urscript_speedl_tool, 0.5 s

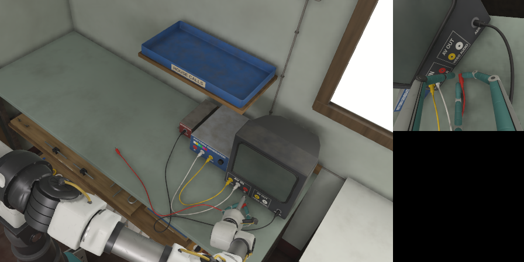R 284 1267 760, 38 55 75, -25 84 -49, 21, tips 0 -17 200, 15 8 199, -15 8 199. Base. Camera 1283, 6 74 67, 100 -8 0

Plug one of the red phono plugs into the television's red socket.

speedl(in_tool([0.000, -0.009, -0.053, -0.05, -0.10, -0.06]), a=5)
rq_move(223)
set_thumb([0.000, 0.000, 0.000])
set_index([-0.002, -0.001, 0.001])
set_middle([0.000, 0.000, 0.000])
set_base([0.000, 0.000, 0.000])
